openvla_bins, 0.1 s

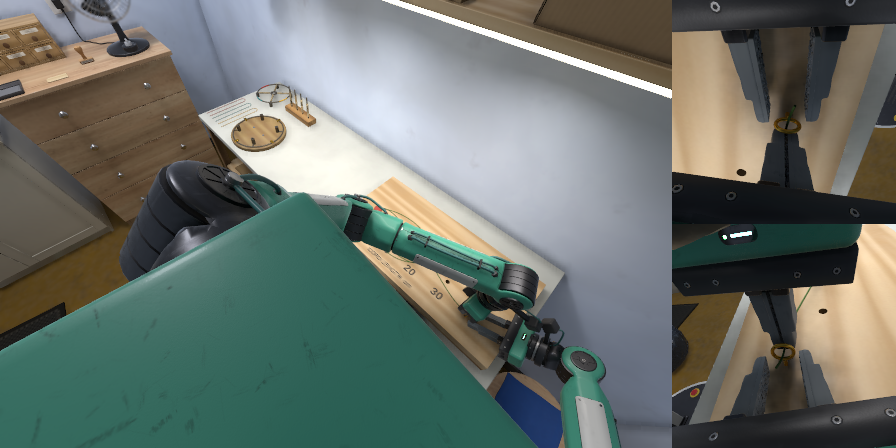R 373 253 698, -69 -26 68, 66 -62 43, 31. L 347 228 708, -6 49 87, -80 50 -34, 1. Base. Camera 780, 0 -57 -82

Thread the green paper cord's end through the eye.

127 128 128 128 128 128 71 128 128 128 128 128 128 0 128 128 128
